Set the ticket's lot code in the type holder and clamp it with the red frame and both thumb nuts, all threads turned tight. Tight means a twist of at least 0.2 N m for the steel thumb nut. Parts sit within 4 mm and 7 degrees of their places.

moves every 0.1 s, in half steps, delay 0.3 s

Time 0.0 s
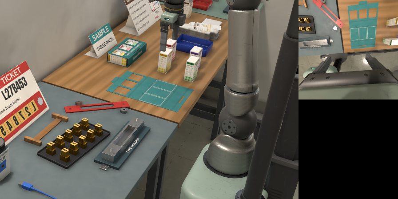C531 R533686661500600500539500592110e574608582

hold
R491504492
R477512479500496500500
R460524462500494500500
R443532446500492500500
R430538438500490500500
R429540436500490500500
R429540434500490500500
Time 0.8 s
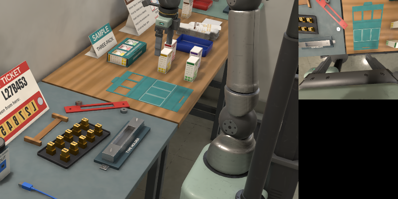C531 R529688656500600500537500593110e574608581

R429540434500490500500
R429540436500490502500
R429540436500490502500
R429540434500490500500
R429540434500490500500
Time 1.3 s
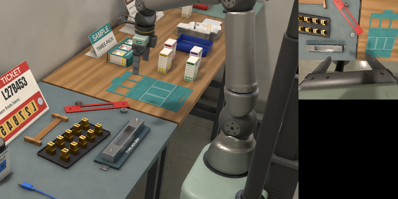C531 R507700636500600500527499596110e570609579

R429540436500490500500
R429540436498490502500
R427540433498490502500
R429540436500490500500
R429540436500490500500
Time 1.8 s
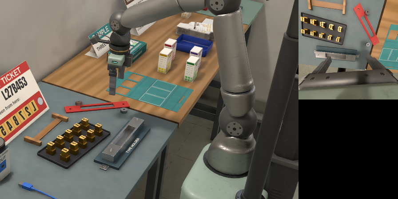C531 R488712618501600500518499598110e559611579

R429540434500490502500
R429540434500490502500
R429540436500492500500
R432538440500492500500
R438536441500490502500
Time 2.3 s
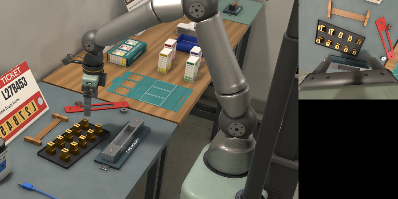C531 R468723600500600500509500600110e544617578

R454528455500492502500
R470516474
R484508487
R493504493500498500500
R496502497
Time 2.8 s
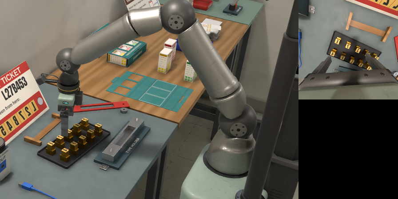C531 R453732585500600500501500600110e529625575

hold
hold
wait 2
R508500501500486500460
R517502505500466500460
R529506510500442500460
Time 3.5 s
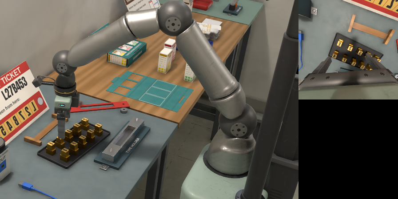C531 R451733584500600500500500600110e527627574

R537508511500424500460
R541508512500416500468
R541510512500416500500
R535518511500424500500
R529524510500436500500
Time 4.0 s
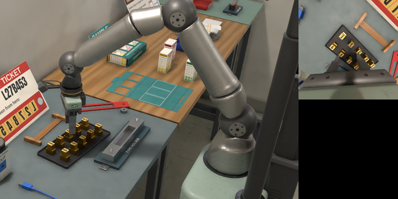C531 R456734585500600500460500592039e531624578

R517526505500462500500
R506522501500486500500
R502514500
R500508500
hold
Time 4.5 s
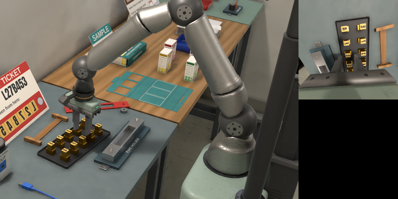C531 R465739588500600500414500551036e535623584

hold
hold
R500514500
R500530500
R500534500
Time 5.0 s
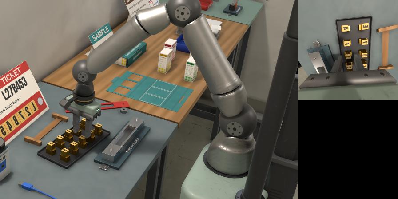C531 R465741588500600500413500550036e534624584

R500526500
R500514500
hold
R500500500
R500500500500500500464
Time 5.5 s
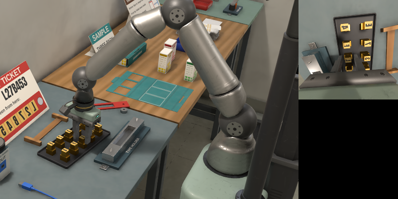C531 R465748588500600500414500550036e531626585

hold
hold
hold
hold
hold
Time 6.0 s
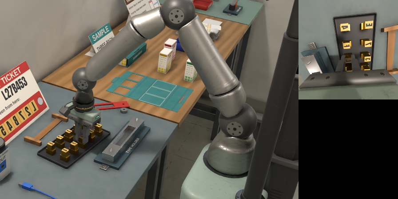C531 R465748588500600500414500550018e530626585

R500480500
R502458500
R513434507500498500500
R526422513
R554438527500496500500
R578466539500492500500
R589488545500492500500
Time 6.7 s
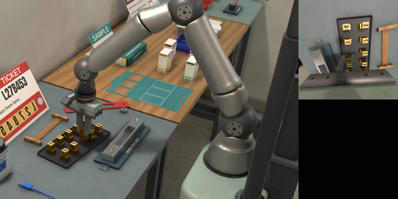C531 R467737589500600500413500550018e535623584

R591496546500492498500
R591500546500492498500
R589502545500492500500
R580512540500492500500
R563524530500494498500
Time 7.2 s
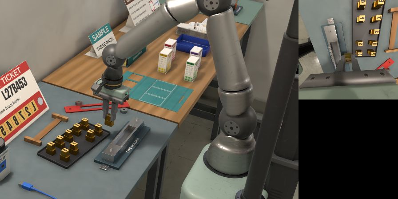C531 R489731600500600500410500544018e554613583

R535528517
R513524507
R502516502
R500508500
hold
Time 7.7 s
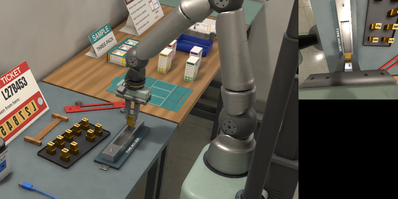C531 R505736608500600500408500539018e562611583

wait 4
R500502500
R500504500
R500508500
R500508500
R500508500
